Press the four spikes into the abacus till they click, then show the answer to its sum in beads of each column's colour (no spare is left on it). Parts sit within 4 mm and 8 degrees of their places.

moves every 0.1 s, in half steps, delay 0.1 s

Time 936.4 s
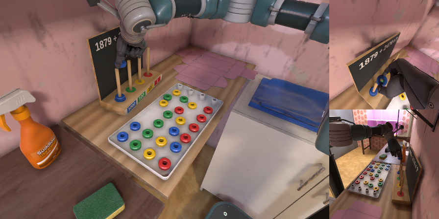C541 R470568390463593505515501599017t515524624i515569625m506545563r490542556l478541551e558522402

R490502495
R492500494
R492500494
R490500495
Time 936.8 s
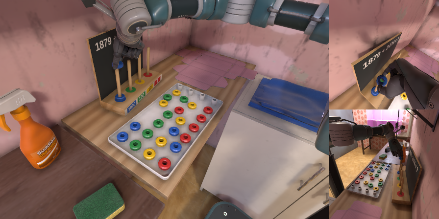C541 R468568389463593505515500599017t515524624i515569625m506545563r490542556l478541551e556522401

R494504497
R497508497
R500510497
R500510497
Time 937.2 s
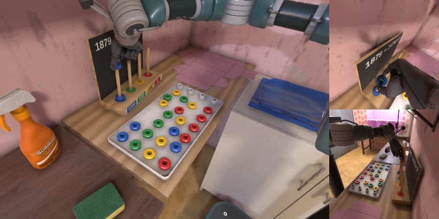C541 R467569389463593505515500599017t515524624i515569625m506545563r490542556l478541551e555523399

R503510497
R503508497
R501506499
hold
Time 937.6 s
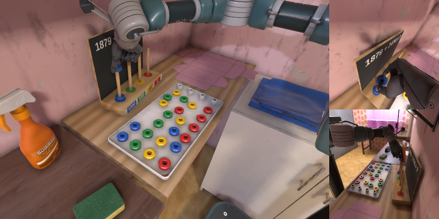C541 R467571389463593505515500599017t515524624i515569625m506545563r490542556l478541551e555524399

hold
hold
R502520496
R501546499
R501572499
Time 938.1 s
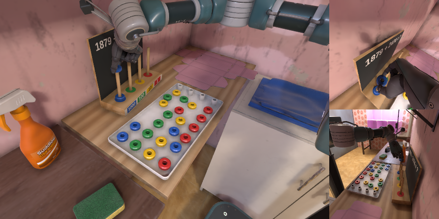C541 R467572389463593505515500599017t515524624i515569625m506545563r490542556l478541551e555525399

R500580500
R501582499
R501574499
R501556499
